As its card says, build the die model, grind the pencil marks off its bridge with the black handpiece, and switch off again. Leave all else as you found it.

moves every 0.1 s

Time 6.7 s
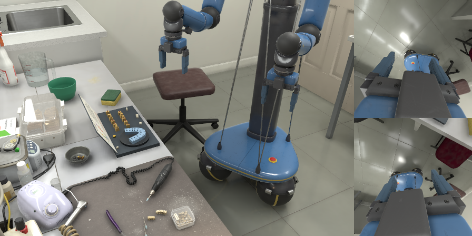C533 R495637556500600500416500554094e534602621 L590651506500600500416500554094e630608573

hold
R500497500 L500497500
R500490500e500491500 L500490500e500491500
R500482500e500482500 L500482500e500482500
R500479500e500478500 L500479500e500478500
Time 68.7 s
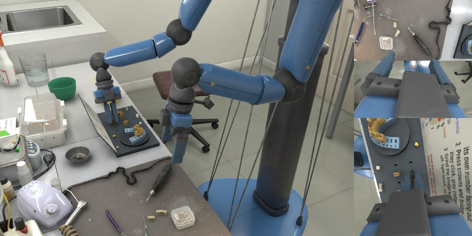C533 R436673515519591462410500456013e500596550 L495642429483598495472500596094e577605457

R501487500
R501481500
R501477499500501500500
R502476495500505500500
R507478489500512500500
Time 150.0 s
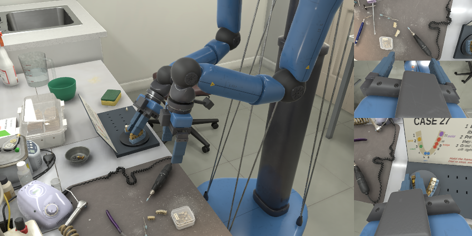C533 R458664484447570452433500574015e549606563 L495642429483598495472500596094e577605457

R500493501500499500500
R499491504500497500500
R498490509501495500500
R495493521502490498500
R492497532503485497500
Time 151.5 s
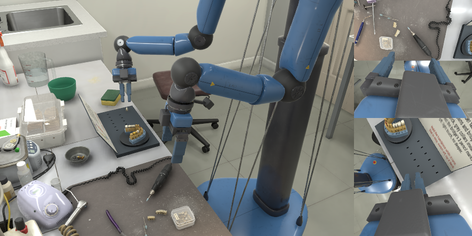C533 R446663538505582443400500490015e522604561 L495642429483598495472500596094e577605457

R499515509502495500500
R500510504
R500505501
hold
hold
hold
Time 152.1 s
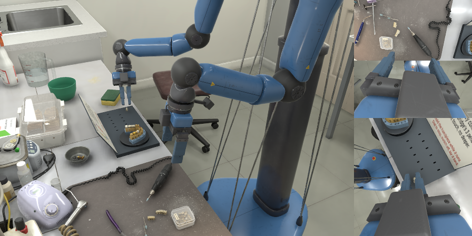C533 R446668540508583444401500486015e519603561 L495642429483598495472500596094e577605457

R500502500
R500505500
R500507500
R500508500
R499508500
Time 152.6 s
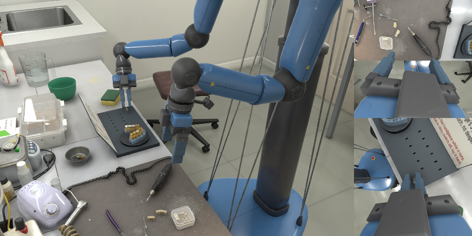C533 R446671540508583444401500486015e518603561 L495642429483598495472500596094e577605457

R500507500
R500505500
hold
hold
R500500500501500500485
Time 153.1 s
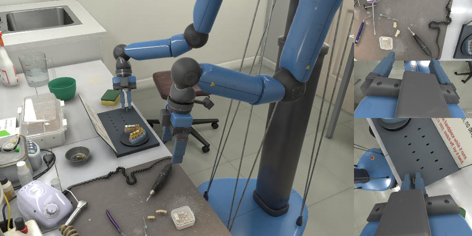C533 R446673540508583444401500486015e517603561 L495642429483598495472500596094e577605457

hold
hold
hold
hold
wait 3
R501494500
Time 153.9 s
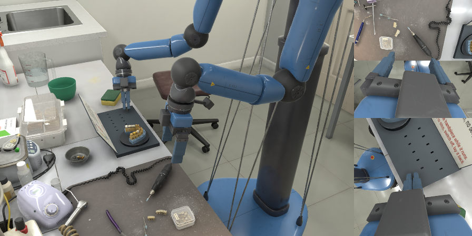C533 R446674540508583445401500486006e517603561 L495642429483598495472500596094e577605457

R501487500
R500481500
R501477498
R505478489499498499500
R510481477499495499500
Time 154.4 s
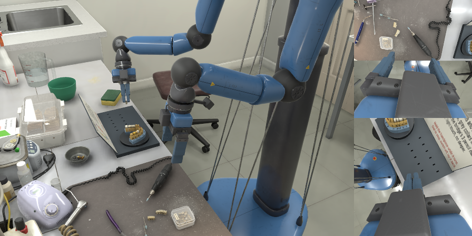C533 R446665539508583445401500486006e520604560 L495642429483598495472500596094e577605457

R516487461500492500500
R522493449500490500500
R525498443499489500500
R525499442499489500500
R524500446499490500500
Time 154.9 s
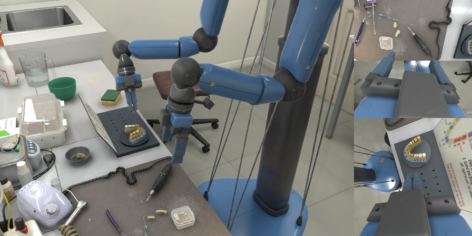C533 R458660511519583448406500467006e526605555 L495642429483598495472500596094e577605457

R521501451499491500500
R516502462500493500500
R510503475500495500500
R505503487
R502502495
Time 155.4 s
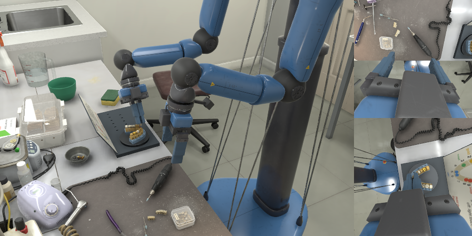C533 R466661493525583450410500456006e526605551 L495642429483598495472500596094e577605457

hold
hold
hold
R500501500
R500502500500499500500
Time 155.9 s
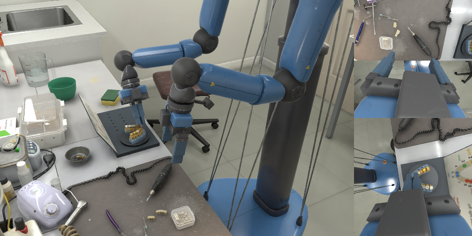C533 R466662493525583450410500456006e526605551 L495642429483598495472500596094e577605457

R499502501
R499502501
R500502500
R500503500
R500503500
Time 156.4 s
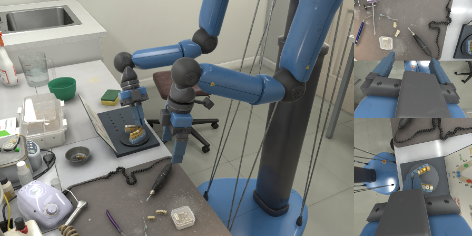C533 R466663493525583450410500455006e525605551 L495642429483598495472500596094e577605457

R500503500
R500503500
R500502500
R500501500
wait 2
R500502500
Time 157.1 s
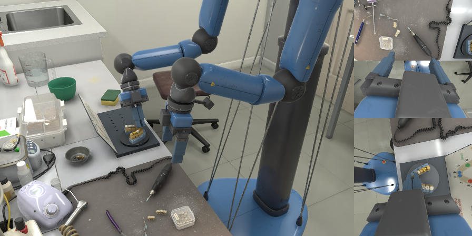C533 R466664493525583450410500455006e525604551 L495642429483598495472500596094e577605457

R501504501500499500500
R501506501
R501507501
R501508502
R501509502
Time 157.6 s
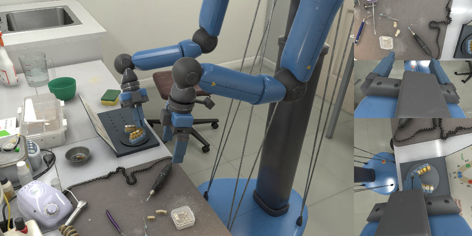C533 R466664493525583450411499455006e525604551 L495642429483598495472500596094e577605457

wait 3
R502510502
R502511502
R502513502
R502514502
hold
hold
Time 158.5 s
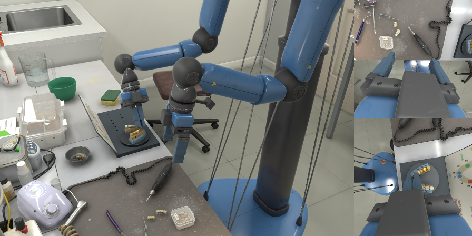C533 R466664493525582449411499455006e524604551 L495641429483598495472500596094e577605457

R501508501
R501502501502501499510
R500500500501500499506
hold
hold
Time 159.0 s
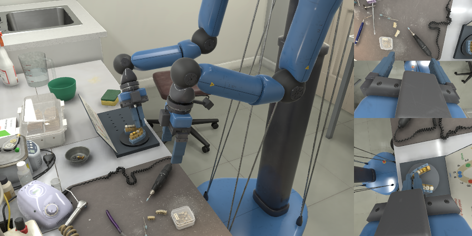C533 R466665493526583450411500455015e525605551 L494642429483598495472500596094e577605457

hold
hold
R500500500
hold
hold
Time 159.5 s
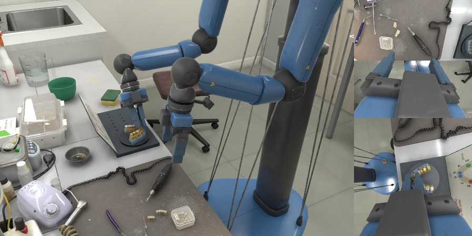C533 R466664493526583450411500455012e525604551 L495642429483598495472500596094e577605457

hold
hold
R501496500 L499496489500502502460
R500491500 L498491476499504504460
R500485500 L496485461498506507460
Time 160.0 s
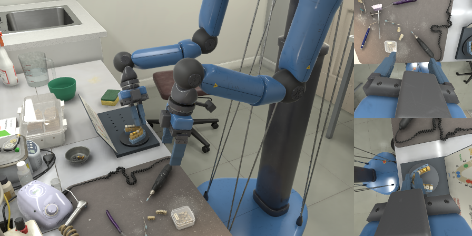C533 R466662493526583450411500455012e525605551 L494639422479598495477500597081e577605456

R501479498500501500500 L494480449498507510460
R503474492500504500500 L493477442498508511466
R507472483500508500500 L494477442498509511500
R514471465500515500500 L494477443498508512500
R520471449500523500530 L495478447498507511500
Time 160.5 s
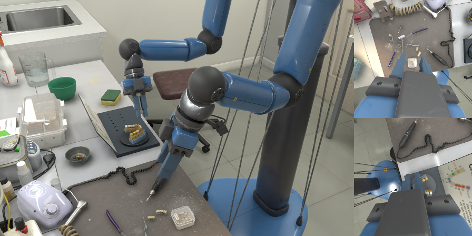C533 R469649485518583447406500467012e530605551 L490628394460591497491499600040e571602444

R524471440499528500500 L496482457499506508500
R525472436499530500500 L497486469500505506500
R524475437499530500500 L498492482499503504500
R522479441498528500500 L499497492499501502500
R519486451498523500500 L500499497
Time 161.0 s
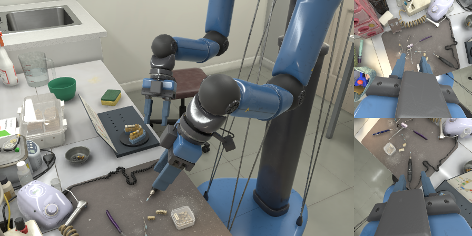C533 R483634448486582445403500525042e534605547 L489621378450587500499500600040e568599435

R514491463499517500500 L500499500
R508496478499511500500
R504499489499505500500
hold
R500499500500500500500
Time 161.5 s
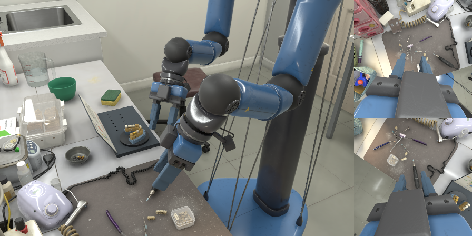C533 R487632440478582447408500538042e534604540 L489621378450587499499500600040e568599435

hold
hold
R500501500
R500504500e500504500 L500503500e500503500
R500509500e500510500 L500509500e500510500
R500516500e500517500 L500516500e500516500
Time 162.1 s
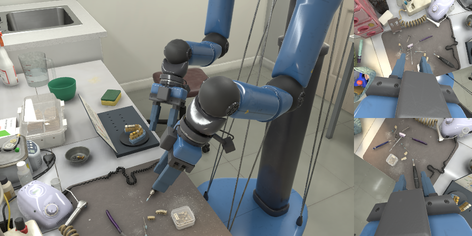C533 R487634440478582447408500538042e534606540 L489623378450587499499500600040e568601435

R500521500e500520500 L500522500e500520500
R500526500e501521501 L500526500e501521501
R500523500e501520501 L500523500e501521501
R500520500e500520500 L500519500e500520500
R500519500e500520500 L500518500e500520499
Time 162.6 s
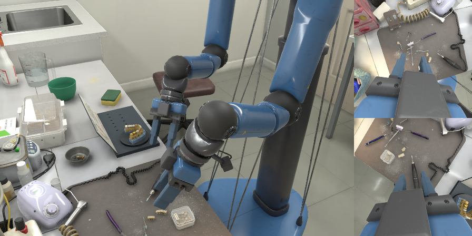C533 R486647440478582447408500538042e534617541 L489636378450587499499500600040e568612435

R500521500e500520500 L500521500e500520500
R500519500e500520500 L500519500e500520500
R500519501e500520500 L500519500e500520500
R500519500e500520500 L500519500e500520500
R500519500e500520500 L500519500e500520500
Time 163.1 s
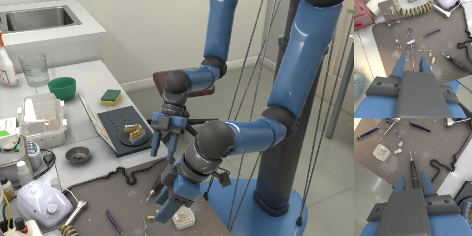C533 R486658440478582447408500538042e534629541 L489647378450587499499500600040e568623435

R500519500e500520500 L500519500e500520500
R500519500e500520500 L500519500e500520500
R500517500e500520499 L500517500e500520499
R500511500e500518499 L500511500e499517498
hold
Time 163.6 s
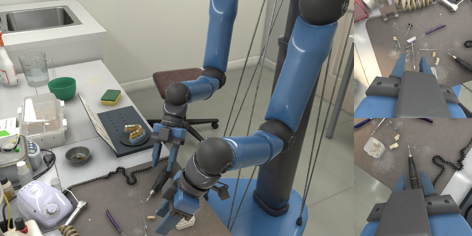C533 R486668440478582447408500538042e534639540 L489657378450587499498500600040e568634435

hold
R501500501 L501500501
hold
hold
R501504502
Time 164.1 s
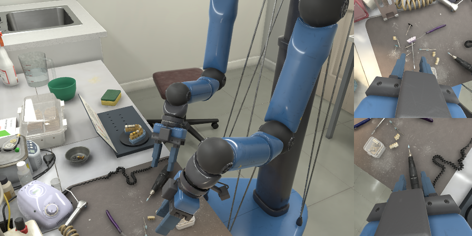C533 R487668440478582447408500538042e534640540 L489657378450587499499500600040e568634435

R502508504500500501500
R503512504
R503514503
R502514502 L500500500
R500513501
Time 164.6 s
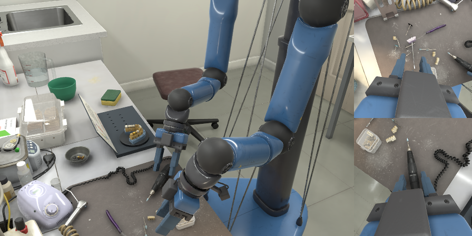C533 R488674441478582447408500538042e535640543 L489657378450587499499500600040e568634435

R500508500
R500504500
hold
R500500500
R500500500500500500472
hold
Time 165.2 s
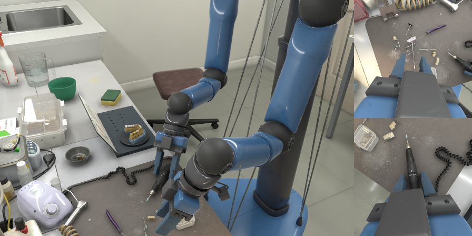C533 R488677441478582447408500538042e535641544 L489657378450587499499500600040e568634435

hold
hold
hold
hold
hold
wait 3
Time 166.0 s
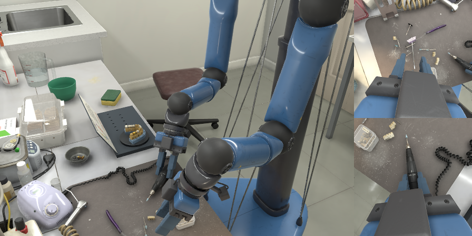C533 R488677441478582447408500538026e535641544 L489657378450587499499500600040e568634435

R500495500
R500490500
R500484500
R501480500
R501477500
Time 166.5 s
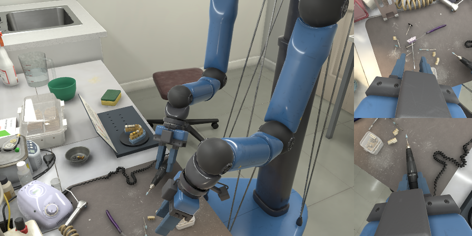C533 R488671441478582447408500538026e535640543 L489657378450587499499500600040e568634435

R500478500
R500482500
R500486500
R500491500
R500495500
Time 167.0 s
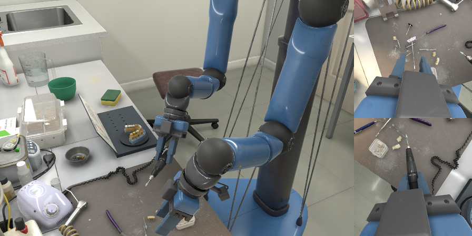C533 R488662441478582447408500538026e534640540 L489657378450587499499500600040e568634435

hold
hold
hold
B500501497
B499505487
B498511473
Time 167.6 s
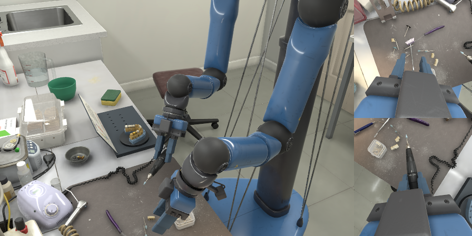C533 R486662443476582448409500541026e535640540 L486657380450587501501500600040e567634434

B497517459
B496521448
B495525439
B495527433
B496529429
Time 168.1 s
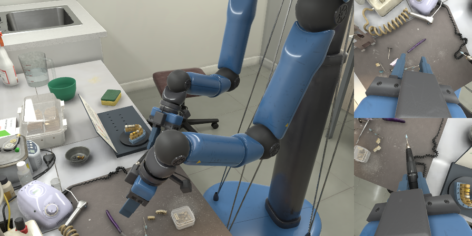C533 R480662456465582454420500560026e547640540 L465657394452587512523500597040e557634430

B496529428
B496528430
B496525436
B497522444
B497518454
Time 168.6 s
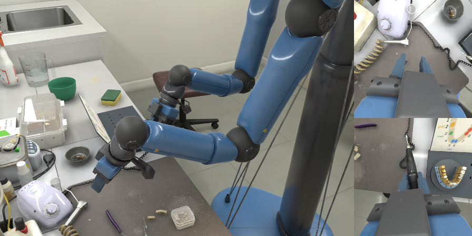C533 R475662471455582464437500578026e562640536 L446657415456587523546500589040e543634427

B497513466
B498508480
hold
hold
hold
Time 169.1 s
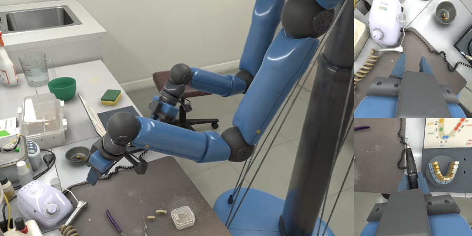C533 R474662474454582466441500581026e565640535 L443657420457587525551500586040e539634427

hold
hold
hold
R501496501500504499500 L492499501501501502500
R502492503500508497500 L482499503502503504500
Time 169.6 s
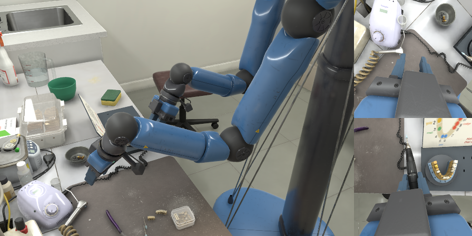C533 R475661475453583468444500583026e565640535 L440657420456586527552500586040e538634427

R503488505499514495500 L474499505504504506500
R504486506498520494500 L469501506505504507500
R504485508498524493500 L469507505504504507500
R505485508497527492500 L472514505504504507500
R506487508495528491500 L481518504503503505500
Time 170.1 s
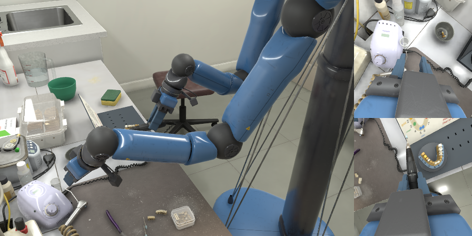C533 R477653478455588484485510598026e561638531 L424661423449577537558500581040e530630424

R506490509494527492500 L491519502
R507494509494527493500 L496514501
R507497509494527494500 L499507500500500501500
R506499508494525495500
R506500506493522496500 L501501499
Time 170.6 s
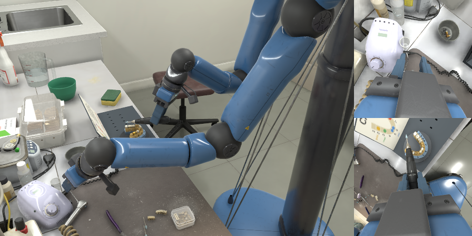C533 R480652483461592494535520591026e559637528 L423667423448576538559500581040e529629424

R505501505494518498500
R504502505496513499500
R502502503498508499500
R501503501499505499500
R501503500499502500500
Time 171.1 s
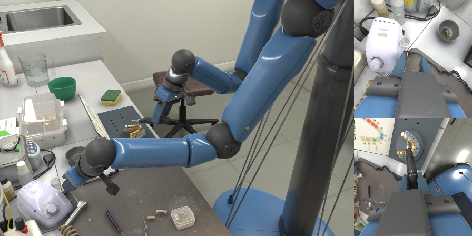C533 R482653485462593497552524582026e560638529 L423667423448576538559500581040e530629424

R501502500
hold
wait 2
R500499500
L501500501501500499500
L502502501503500497500
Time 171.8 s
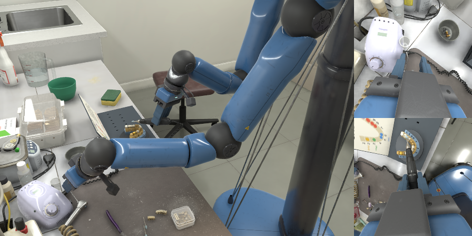C533 R482654485462592496552525582026e560638529 L423667423449577539559499581040e529629424

L501504501505500495500
L501506500506500493500
L500507500507500493500
L500506500508500493500
L500505500506500494500
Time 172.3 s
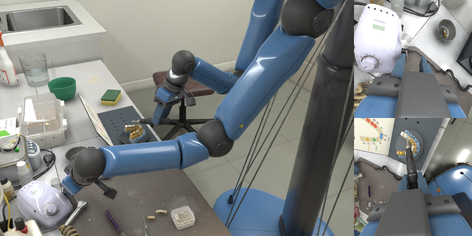C533 R481654485462592496552525582026e560638529 L423670423458577549558481579040e524625421

L500502500504500497500
L502501500
L503500501
L502501502
L501502501
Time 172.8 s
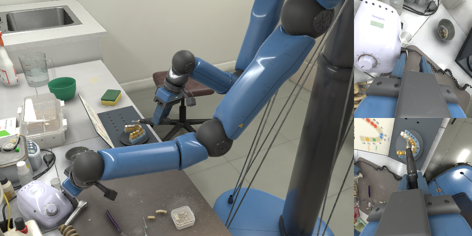C533 R482654485462592496552525582026e560638529 L424671424460576550557478579040e523625420

L501503500
L501503499
L501502499
L500501500
L499501500
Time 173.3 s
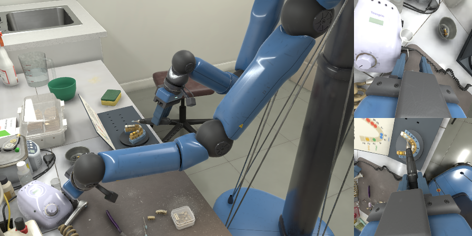C533 R482654485462592496552525582026e560638529 L424673424460576550557478579040e523625420

L497502499
L496503499
L496504498
L497505498500500499500
hold
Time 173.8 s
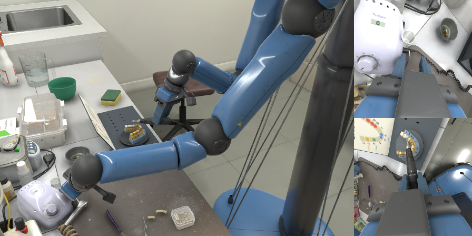C533 R482654485462592496552525582026e560638529 L423673423460576551557478579039e521623420

L498504499
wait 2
L500502500
L502501501
L503499501
L504497502499500501500
